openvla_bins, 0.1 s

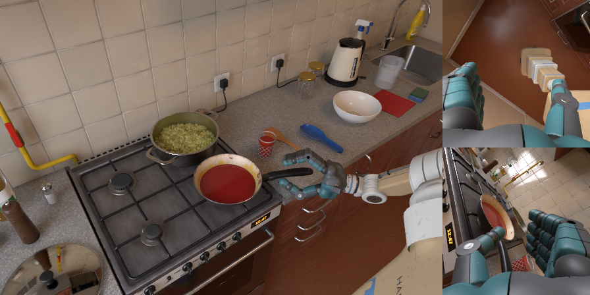R 221 78 1043, -96 -19 21, 15 -97 -19, 49, tips 0 -39 180, 43 36 183, 14 36 183, -14 36 183, -43 36 183. L -23 445 131, 0 75 67, 18 -66 73, 156, tips 0 97 180, 43 -93 183, 14 -93 183, -14 -93 183, -43 -93 183. Camera 913, 0 -74 -67

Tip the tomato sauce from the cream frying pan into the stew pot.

135 129 133 128 132 130 81 128 128 128 128 128 128 128 128 128 128 128 128 128 128 128 128 128 128 128 128 128 255 128 128 128 128 128 128 128 128 128 128 128 128 128 128 128
